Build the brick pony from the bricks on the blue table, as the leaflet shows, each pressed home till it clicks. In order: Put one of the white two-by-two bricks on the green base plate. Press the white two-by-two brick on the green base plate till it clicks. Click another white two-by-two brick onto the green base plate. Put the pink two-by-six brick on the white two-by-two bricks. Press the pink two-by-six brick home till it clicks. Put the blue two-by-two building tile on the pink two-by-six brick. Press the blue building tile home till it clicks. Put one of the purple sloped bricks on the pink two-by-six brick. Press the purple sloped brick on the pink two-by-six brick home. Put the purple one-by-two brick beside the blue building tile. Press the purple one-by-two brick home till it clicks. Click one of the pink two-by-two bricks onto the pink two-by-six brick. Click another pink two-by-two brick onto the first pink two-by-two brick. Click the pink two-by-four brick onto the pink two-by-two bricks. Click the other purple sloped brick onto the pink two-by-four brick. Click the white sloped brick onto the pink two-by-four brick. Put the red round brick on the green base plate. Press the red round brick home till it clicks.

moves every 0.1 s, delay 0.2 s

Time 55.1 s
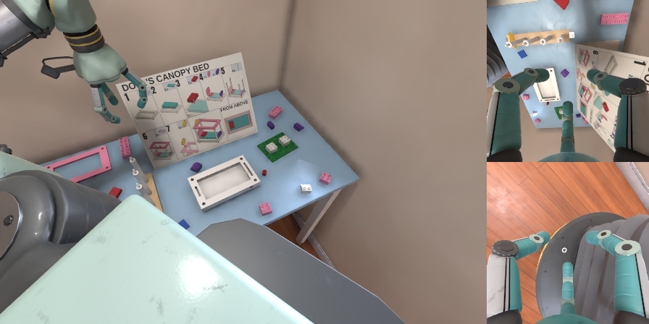C554 R531760175460584462432501573060t500462647i533519647m467519647e554642188 L422594362500600499420501560062t500539646i534481647m466480647e376554312 E534554

L440511549501475501500
L444523546501475501500
L450537541501475501500
L461552533501475501500
L471563524501475501500
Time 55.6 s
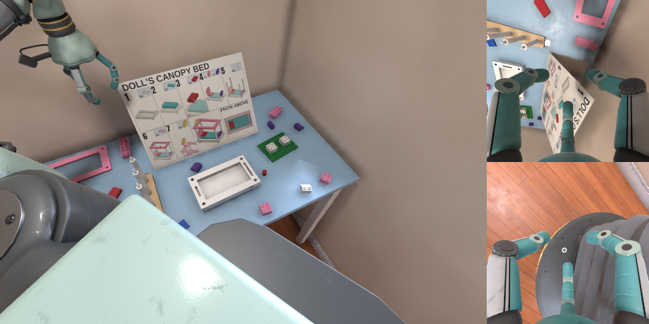C554 R531760175460584462432501573060t500462647i533519647m467519647e554642188 L399598381501600499405501530062t500539646i534481647m466480647e378553315 E534554

L482571515501475501500
L491575508502475501500
L497578503502475501500
L500578501502475501500
L500574500501476500500
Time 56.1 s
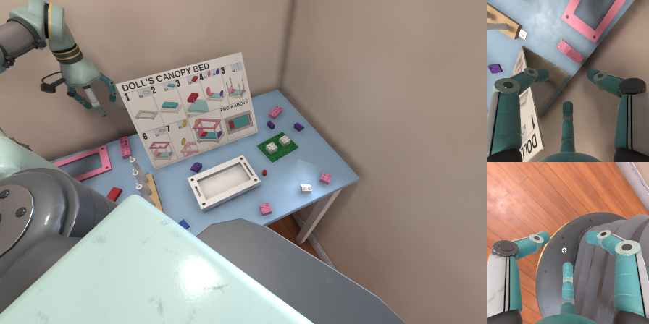C554 R531760175460584462432501573060t500462647i533519647m467519647e554642188 L387621390500600499400500497063t500539646i534481647m466480647e382554321 E534554

L500567500501478500500
L500555499501482500500e520511523
L500542499501486500500
L500525499
hold
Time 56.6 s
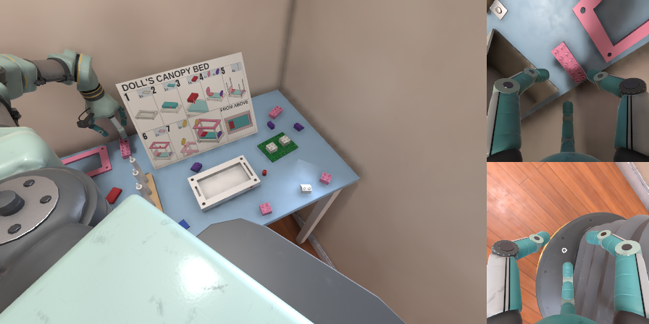C554 R531760175460584462432501573060t500462647i533519647m467519647e554642188 L387649390500600499406500467063t500539646i534481647m466480647e389557328 E534554

L500503498
hold
hold
hold
hold
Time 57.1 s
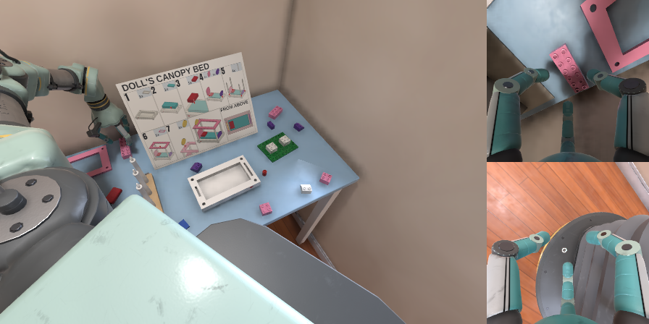C554 R531760175460584462432501573060t500462647i533519647m467519647e554642188 L387656391500600500408500460063t500539646i534481647m466480647e392559331 E534554

L502498498
hold
L502497498
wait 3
L501506499
L500515499500500501500
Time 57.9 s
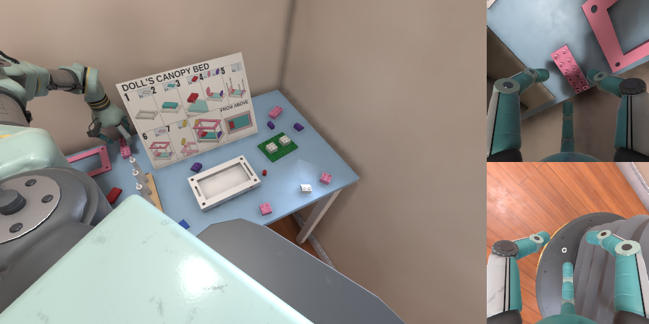C554 R531760175460584462432501573060t500462647i533519647m467519647e554642188 L387656390500600500408500460063t500539646i534481647m466480647e391559331 E534554

L500522499
L500524498
L501521498
L501517498
L501510498
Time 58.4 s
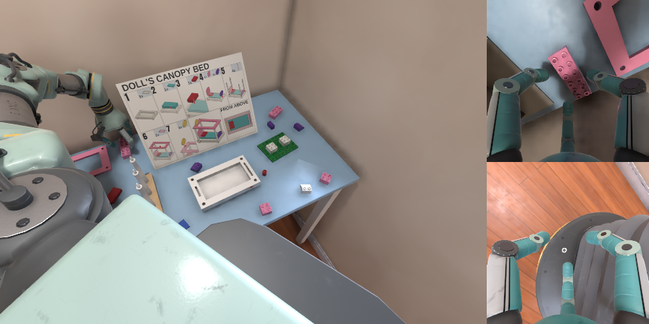C554 R531760175460584462432501573060t500462647i533519647m467519647e554642188 L387662390500600500408499460063t500539646i534481647m466480647e394562333 E534554

hold
hold
L500499499t500496500i496502500m504502500
Lt500488500i489506500m510506500
Lm510506500
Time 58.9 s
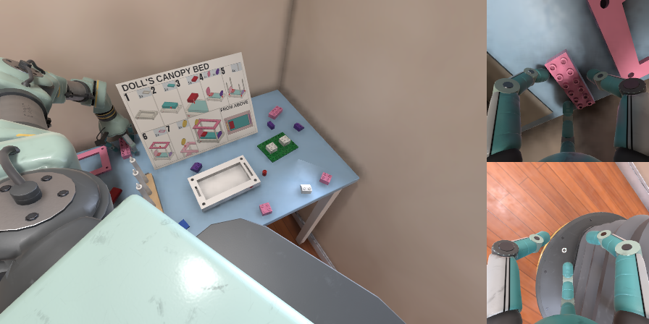C554 R531760175460584462432501573060t500462647i533519647m467519647e554642188 L387667390500600500408499460063t500539646i534481647m466480647e397565335 E534554

Lt500495500i496502500m504502500
Lt500497499i495503498m505503498
Lt500495498i494504497m506504497
hold
Lt500493498i496504498m504504499
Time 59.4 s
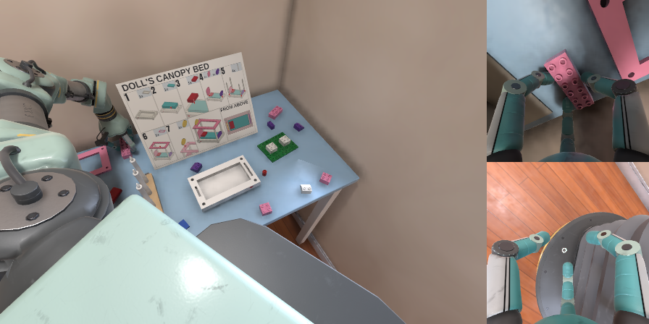C554 R531760175460584462432501573060t500462647i533519647m467519647e554642188 L387667390500600500408499460044t500530647i525485647m474484647e397565335 E534554

Li498504500m502504500
Li499504500m501504500
Lt500494498i499505499
hold
hold
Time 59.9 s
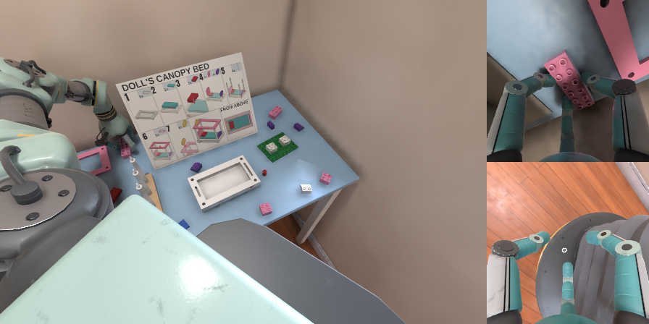C554 R531760175460584462432501573060t500462647i533519647m467519647e554642188 L387667390500600500408499460038t500529646i521486646m478486646e397565335 E534554

L501484499
L501469499500501500500
L501449499500504500500i500505499m500504499
L501435498500507500500
L501425498500510500500
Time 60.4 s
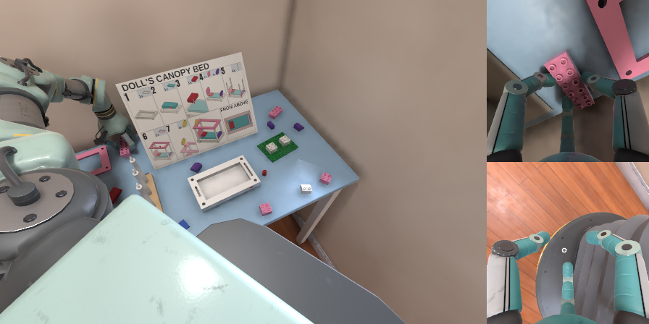C554 R531760175460584462432501573060t500462647i533519647m467519647e554642188 L387664390499600500408499460038t500530646i522487645m478486646e395563334 E534554

L500420498500511500500
L500419498500512500500i500504500m499505500
L500418498500512500500
L503418497500512500500
L508419495500512500500
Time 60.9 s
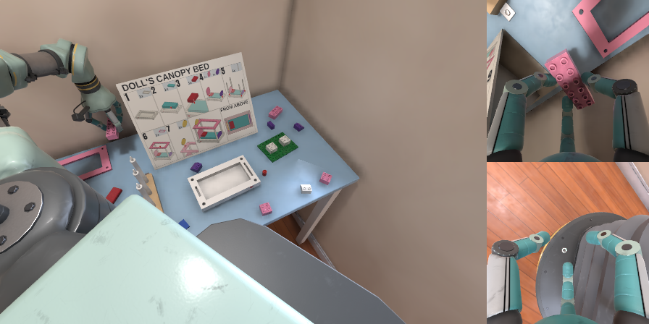C554 R531761175460584462432501573060t500462647i533519647m467519647e554642188 L388637390500600500404500472038t500530646i522487645m478486645e385555324 E534554

L518422491500512500500
L529428486499512500500
L543439479499513500500
L555452474499513500500
L565468470500513500500
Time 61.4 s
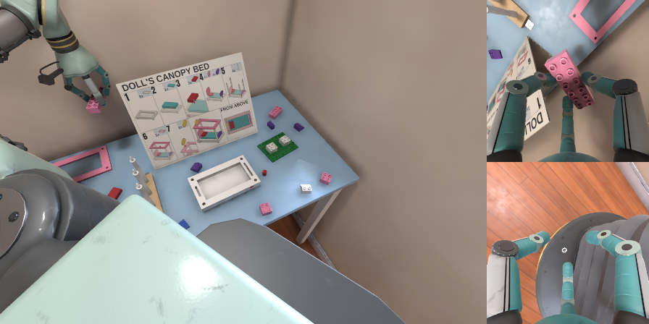C554 R531760175460584462432501573060t500462647i533519647m467519647e554642188 L392608389500600501401500487039t500530646i522487646m477487646e381553319 E534554

L570481468500512500500
L572490466499512500500
L574496465499513500500
L574498465499513500500
L575499466499513500500
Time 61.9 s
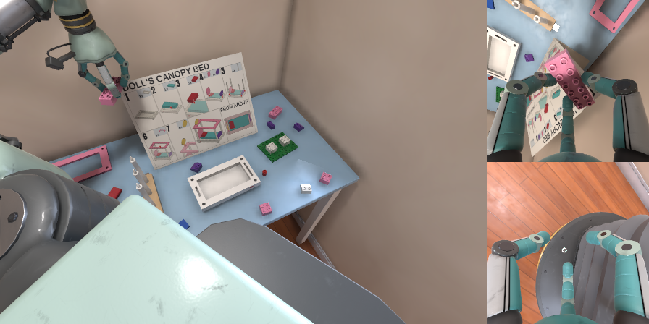C554 R531761175460584462432501573060t500462647i533519647m467519647e554642188 L415595379499600501400499504039t500530646i522487646m477487646e381552319 E534554

L576499470499512499500
L577499474499512499500e531489533
Re500500500 L578499481499512499500e538486539
L579499488500512500500
L579499497500512500500
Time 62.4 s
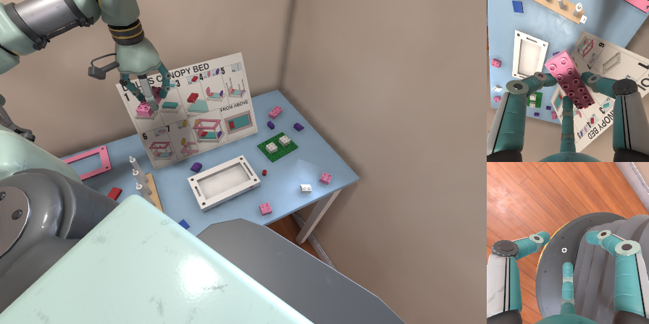C554 R531761175460584462432501573060t500462647i533519647m467519647e554642189 L444595367499600500402499520039t500530646i522487646m477487646e388550328 E534554

L579499505500512500500
L578498513500512499500
L577498520500513499500
L576498525500513499500
L575499528500513499500
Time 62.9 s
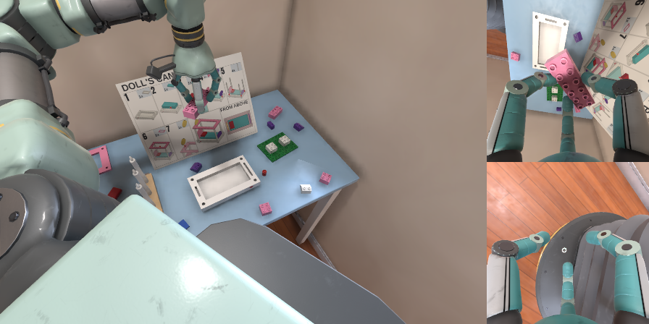C554 R531761175460584462432501573060t500462647i533519647m467519647e554642188 L474595366498600500407499536039t500530646i522487646m477487646e408544344 E534554

L574500530500512499500
L573501531501512500500
L572505531501512500500
L571512530501512500500
L565525527501512499500
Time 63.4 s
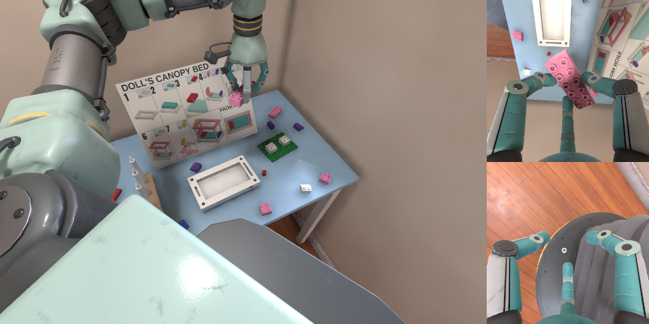C554 R530761175460584462432501573060t500462647i533519647m467519647e554642188 L502595377499600499414500551039t500530646i522487646m477487646e436542355 E534554

L558539524501512499500
L544554519501513499500
L531565514501513500500
L518573509501512500500
L508577504501512500500
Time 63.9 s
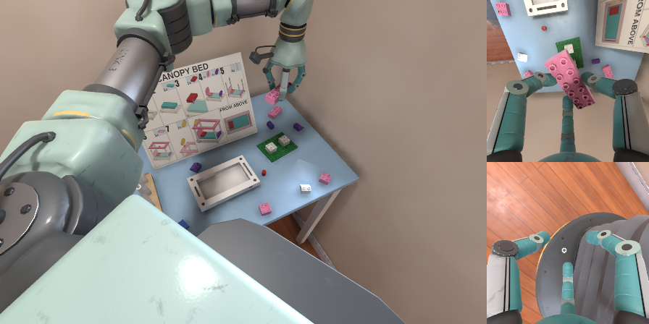C554 R530761175460584462432501573060t500462647i533519647m467519647e553642188 L527606388499600499423500564039t500530646i522487646m477487646e464546357 E534554

L502579501501512499500
L500578499501512499500
L499574499501511500500
L499567499501510500500
L499555499500508500500
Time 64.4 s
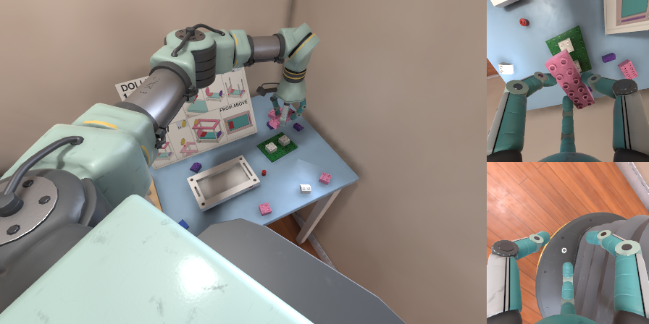C554 R530761175460584462432501573060t500462647i533519647m467519647e553642188 L532635390499600500435500576039t500530646i522487646m477487646e472564355 E534554

L499542499
L499526499
hold
hold
hold
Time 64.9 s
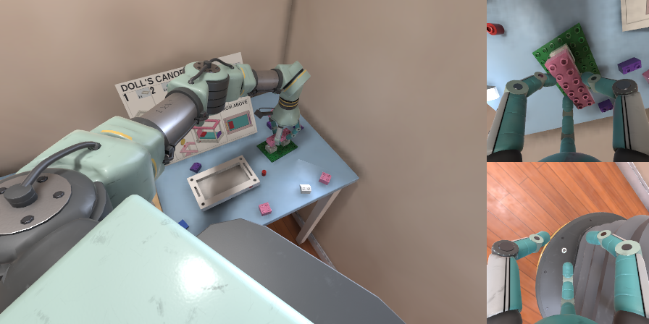C554 R530761175460584462432501573060t500462647i533519647m467519647e553642188 L531656390499600500443500582039t500530646i522487646m477487646e477576351 E534554

L499499499501500500500
hold
hold
hold
L500498498
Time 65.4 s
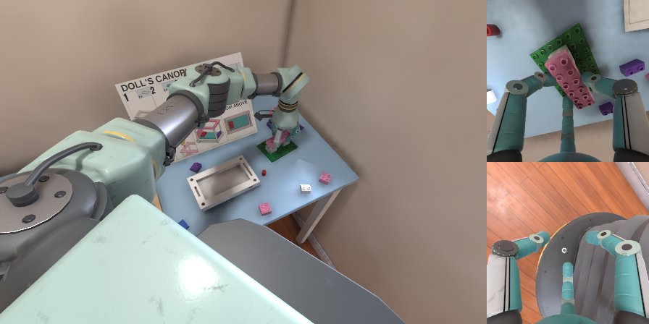C554 R530761175460584462432501573060t500462647i533519647m467519647e553642188 L531658391499600500443499582039t500530646i522487646m477487646e477577351 E534554

hold
L500499498
L499501498500501499500
L499503498500501498500
L499504498
L499503498
L499503498
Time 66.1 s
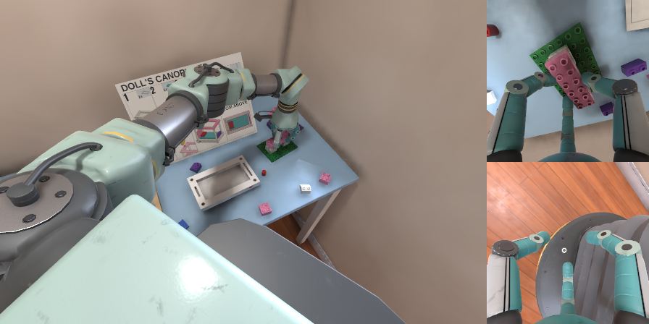C554 R530761175460584462432501573060t500462647i533519647m467519647e553642188 L531659390500600500444500583039t500530646i522487646m477487646e477578351 E534554

hold
L499501499
L499501499
hold
hold
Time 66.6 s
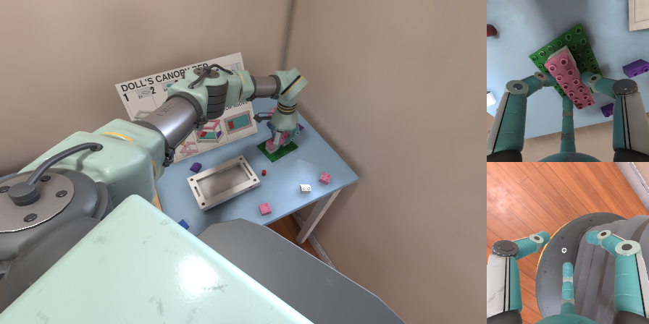C554 R530761175460584462432501573060t500462647i533519647m467519647e553642188 L531660390501600500444500583039t500530646i522487646m477487646e476579351 E534554

L499498499
L499497499t500495498m500503499
L499496499t500498500i500501500m500501500
Lt500501500i501500500m499500500
Lt500502500i502499500m498499500
Lt500503500i504498500m496498500
Lt500504500i504498500m496498500
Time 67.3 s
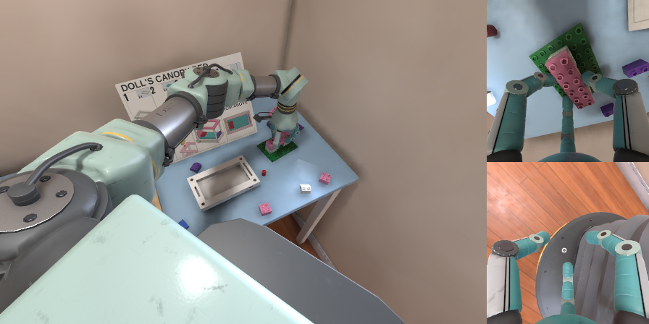C554 R530761175460584462432501573060t500462647i533519647m467519647e553642188 L531659390501600500444500583040t500532647i522487646m477486646e476578351 E534554

Lt500504500i507497501m494497501
Lt500501500i506497501
hold
Lm498499500
hold
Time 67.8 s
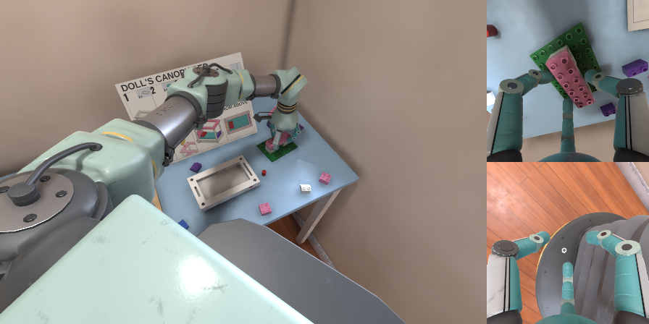C554 R530761175460584462432501573060t500462647i533519647m467519647e553642188 L531659390501600500444500583053t500536647i529483647m471483647e476578351 E534554

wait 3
L499499499
hold
hold
L499494498
L499489498
L499483499
L498482500
L495485505
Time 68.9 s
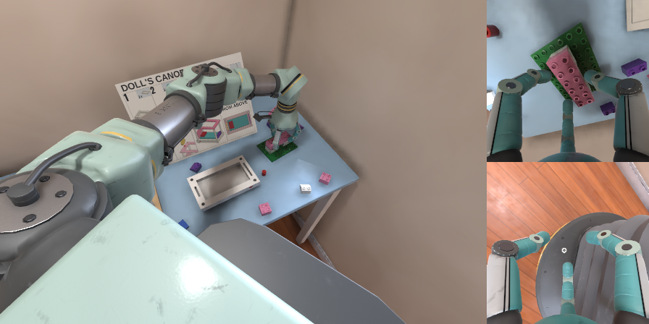C554 R530761175460584462432501573060t500462647i533519647m467519647e553642188 L531658390501600500444500583055t500536647i531482647m469482647e475578352 E534554

L493491510499501501500
L490496514
L490498515
L492499511
L495500506
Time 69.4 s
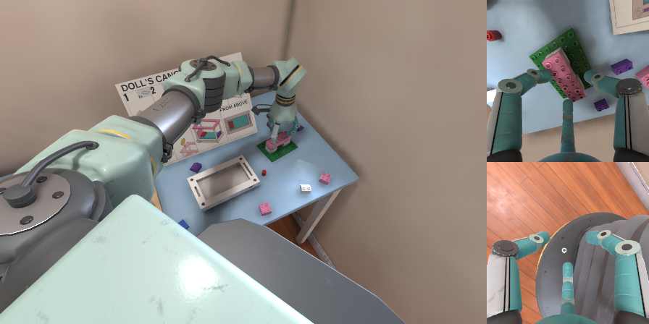C554 R530761175460584462432501573060t500462647i533519647m467519647e553642188 L529654393500600500444500583055t500536647i531482647m469482647e475575352 E534554

L497503502
L499506500
L499507499
L500507499
L499506498
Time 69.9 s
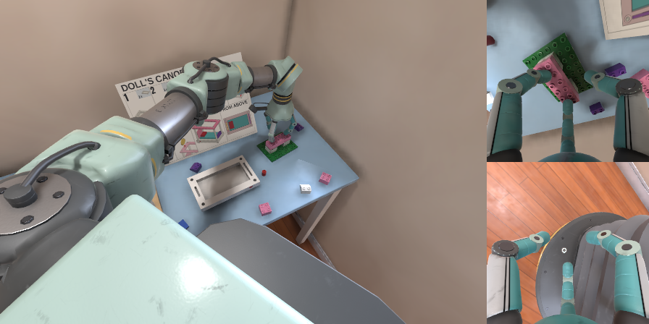C554 R530761175460584462432501573060t500462647i533519647m467519647e553642188 L528656396500600499444500583055t500536647i531482647m469482647e477576352 E534554

L499506498
L499508498
L499509499
L499511499m499499501
L498512499i500498501
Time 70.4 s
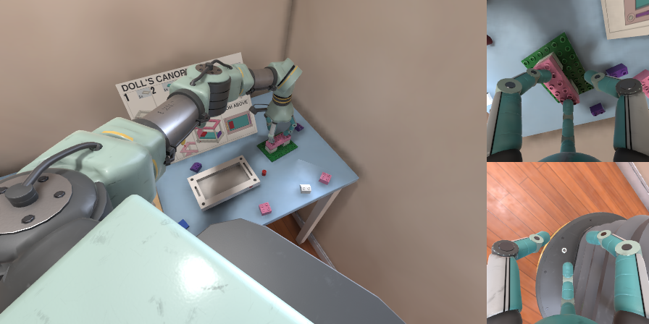C554 R530761176460584462432501573060t500462647i533519647m467519647e554642189 L528657397500600499444501583055t500536647i531483646m470483646e478577352 E534554

L498514499m498498501
L498516498
L498516498i499498501
L498516498m497498502
Li498497502
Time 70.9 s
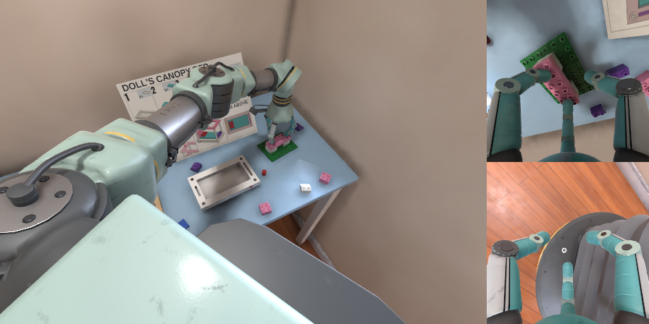C554 R530761176460584462432501573060t500462647i533519647m467519647e554642189 L528658397501600499444501583055t500536647i532483645m470483645e480578352 E534554

Lm497497503
Lm496497503
Li498496503m496496503
hold
Li497496503m495496503
L498515498m495496503
L498507498i497495503
L498498498t500504500i501493503m491493503
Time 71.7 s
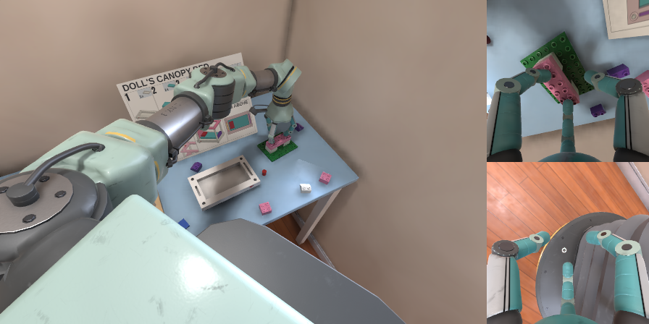C554 R531761176460584462432501573060t500462647i533519647m467519647e554642190 L528658398501600499444502583055t500536647i532483646m470483646e480578352 E534554

L499492499i502492503m491493503
L500487498i504493502m490493502
L500483498i505495501m492495501
L499481497i503501499m498499499
L499485497i501504498m504503498
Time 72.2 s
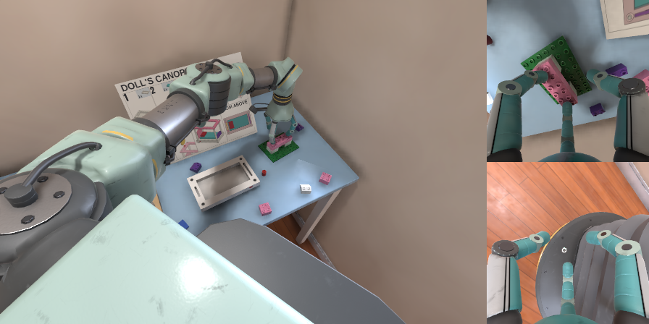C554 R530760175460583462432501573060t500462647i533519647m467519647e553642188 L528656396500600499444501583067t500539647i533476649m462477649e478576351 E534554

Lm505504498
Lm504503499
L499498500
hold
L499498499
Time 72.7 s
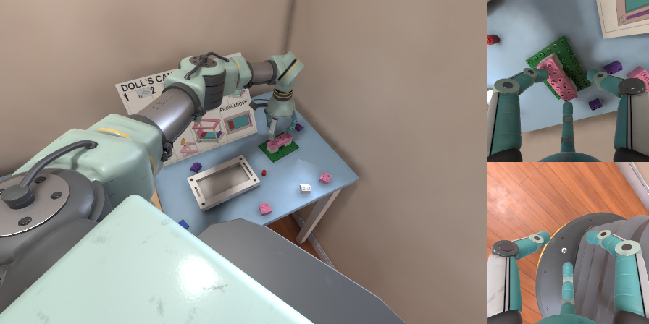C554 R530761175460584462432501573060t500462647i533519647m467519647e553642188 L528652396500600499444500583064t500540647i534480647m465479647e475573353 E534554

Lt500501500
Lt500507502i506497502m495497502
Lt500519503i517491503m483491503
Lt500531502i529484502m472484502
Lt500535498i530483498m470483498
Lt500523497i521488496
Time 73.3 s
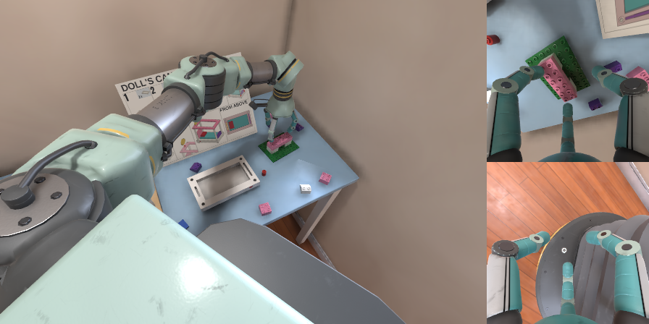C554 R530761175460584462432501573060t500462647i533519647m467519647e553642188 L527652396500600499444500583088t500553650i545474650m455474650e475573353 E534554

Lt500511497
hold
hold
hold
L493496489500503500500t500495500i496502500m503502500
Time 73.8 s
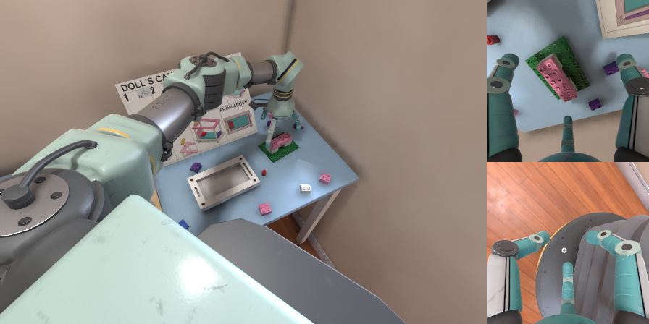C554 R530761175460584462432501573060t500462647i533519647m467519647e553642188 L528652396500600499444500583142t500582647i571459647m430460647e475573353 E534554

L484493477500506500500t500487500i490506500m510506500
L472492461501511500500i490506500
L463493449501514500500t500491499i491505499m509505499
L457495441500516499500t500494500i491505500m509505500
L455497436499517499500t500495500i490506500m509505500
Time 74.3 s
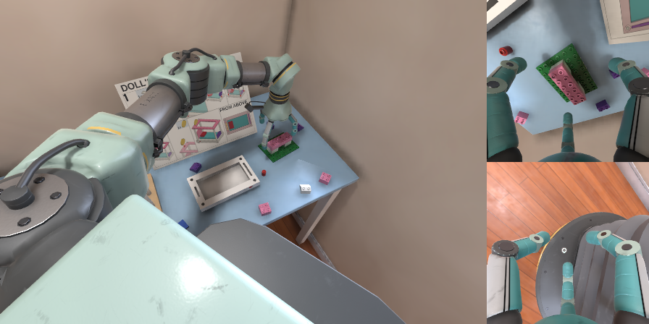C554 R530761175460584462432501573060t500462647i533519647m467519647e553642188 L523650389500600500450500587124t500570647i561465647m439465647e467572354 E534554

L454498435499517500500t500495500i489506500m510505500
L454499434499518500500t500494500i490506500m509505500
L455499435499517501500t500493500i490506500m509505500
L457499438499517500500t500492500i490506499m510506500
L462499446500514500500t500491500i490506495m510506497
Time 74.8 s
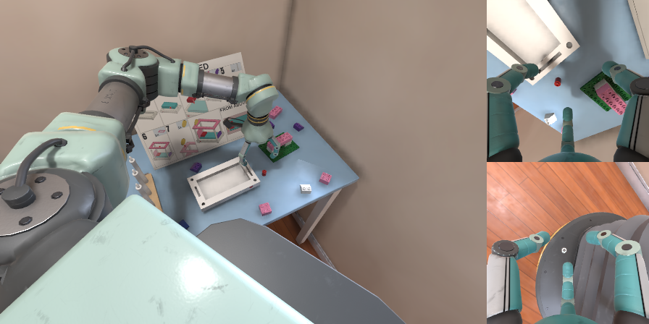C554 R530761175460584462432501573060t500462647i533519647m467519647e554642188 L506650366500600501471499596096t500561647i546473647m453473647e442570355 E534554

L468499455500512500500t500491500i490506491m510506493
L479498470t500491500i489506487m510506488
Lt500489495i496502494m509506488
L496499493499502500500t500488491i496502495m503502494
Lt500489489m503502497
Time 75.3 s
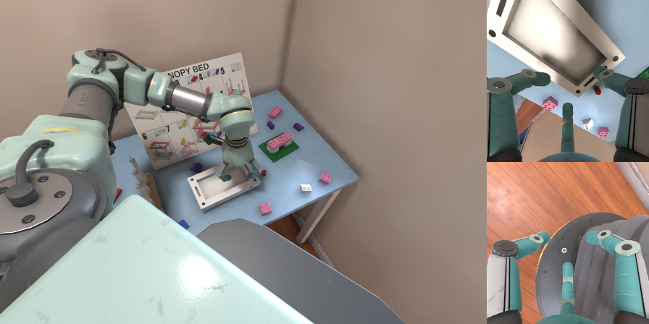C554 R530761175460584462432501573060t500462647i533519647m467519647e554642188 L493650348501600501487499599061t500547647i529483636m469482638e427569352 E534554

L500499498t500490494i497502498
Lt500496501i495503497m506503497
Lt500501501i499500500m501500500
Lt500500496
Lt500498496i501500501m499499501 B501498506
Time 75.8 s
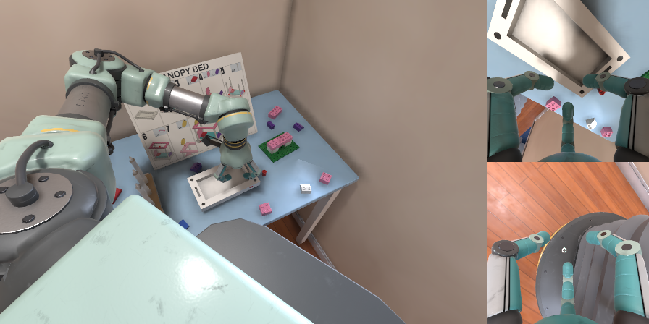C554 R530761175460584462432501573060t500462647i533519647m467519647e554642188 L492650347501600500488500599043t500532638i525486632m475486632e426569351 E534554

Lt500498498i497502498m503502498 B502494515
Lt500500499i501500500m499500500 B504489527
Lt500499498 B505485538
B507482550
B508478559
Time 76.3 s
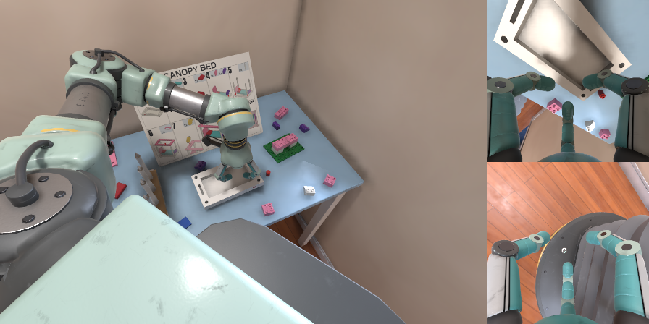C554 R531760175460584462432501573060t500462647i533519647m467519647e553642187 L493650347501600500488500599043t500531634i525486632m475486632e427569352 E534554

B510475567
B511472573
B512471578
B512470582
B513469584
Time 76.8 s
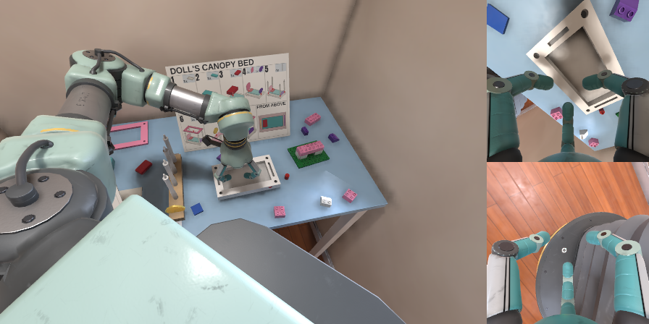C554 R531761175460584462432501573060t500462647i533519647m467519647e551642187 L493650347501600500488500599045t500530632i526485633m474485633e428569354 E534554

B513468584
B512469582
B512471578
B511473573
B510475567
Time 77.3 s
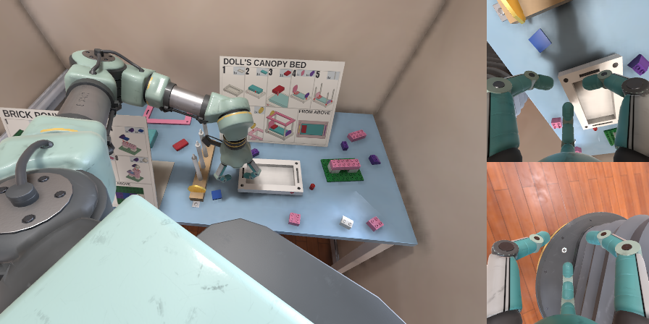C554 R530761175460584462432501573060t500462647i533519647m467519647e551642187 L492650347501600500488500599045t500530632i526485633m474485633e427569354 E534554

B508478559
B507481550
B506485540
B504489529
B502494516
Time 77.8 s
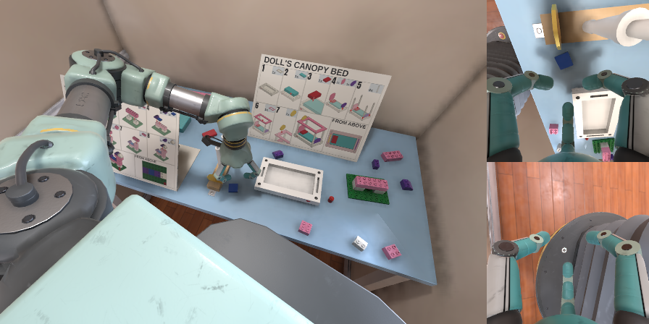C554 R530761175460584462432501573060t500462647i533519647m467519647e552642188 L492650347501600500488500599045t500530632i526485633m474485633e426569353 E534554

hold
hold
hold
hold
hold
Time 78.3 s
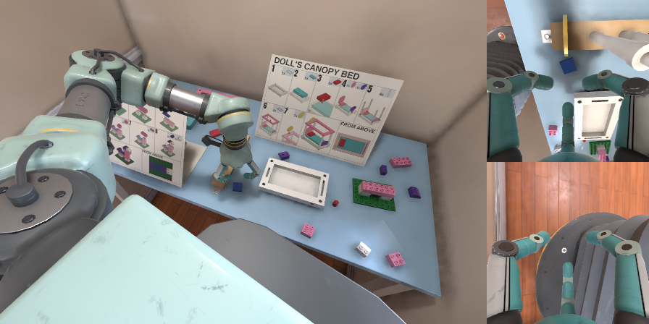C554 R530761175460584462432501573060t500462647i533519647m467519647e554642188 L493650347501600500488500599045t500530632i526485633m474485633e426569351 E534554

L501512499500502501500
L502525499500504501500
L501534499500505501500
L502533499500505500500
L501523499
